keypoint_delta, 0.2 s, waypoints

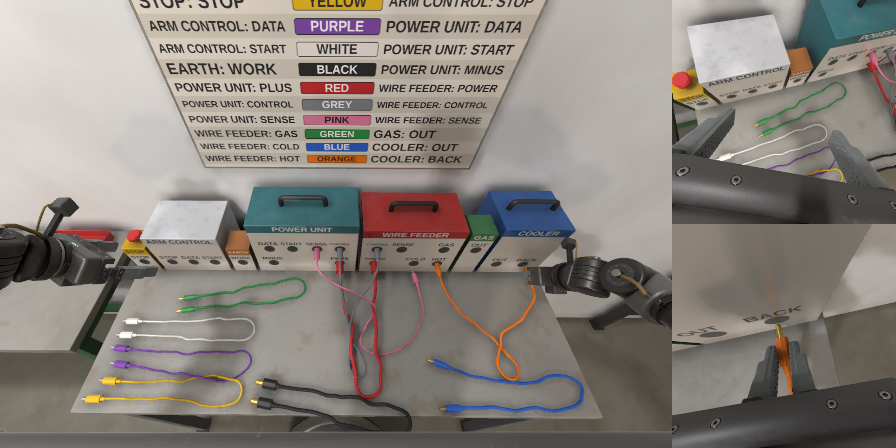R 567 760 416, 0 87 50, 100 0 -1, 14. L -416 504 314, 28 82 50, 88 0 -48, 110. Base. Head 0 51. Camera 819, 0 78 62, 100 0 0

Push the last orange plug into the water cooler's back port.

R500500508513501500485501500 L500500500 B500500500 E500500
